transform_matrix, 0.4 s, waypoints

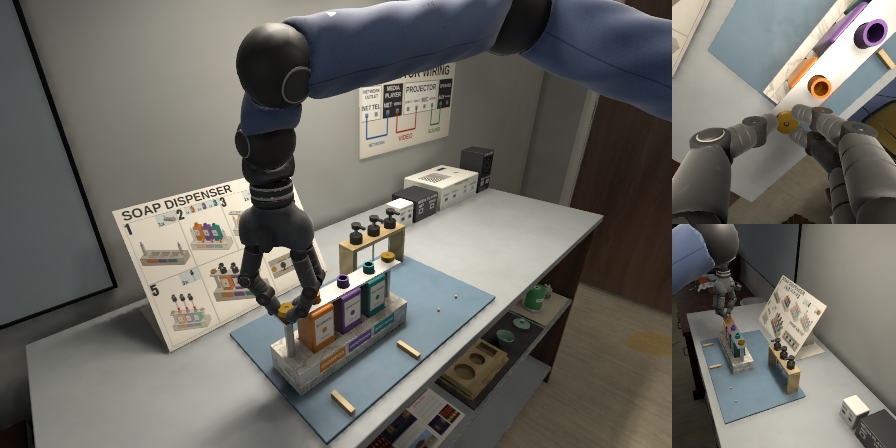R 605 379 986, -1 0 -100, -70 -72 0, 13, tips 0 -19 177, 15 18 177, -15 17 178. Base. Camera 165 552 1341, 77 -48 -42, -54 -84 -3
matrix: 0.718 -0.696 -0.005 0.605 -0.696 -0.718 0.004 0.379 -0.007 0.000 -1.000 0.986; gripper: 0.013; thumb: 0.000 -0.019 0.177; index: 0.015 0.018 0.177; middle: -0.015 0.017 0.178
base: 0.000 0.000 0.000

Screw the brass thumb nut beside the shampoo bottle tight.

matrix: 0.026 -1.000 -0.008 0.605 -1.000 -0.026 -0.001 0.377 0.001 0.008 -1.000 0.986; gripper: 0.000; thumb: 0.000 0.001 0.168; index: 0.015 0.004 0.172; middle: -0.015 0.004 0.173
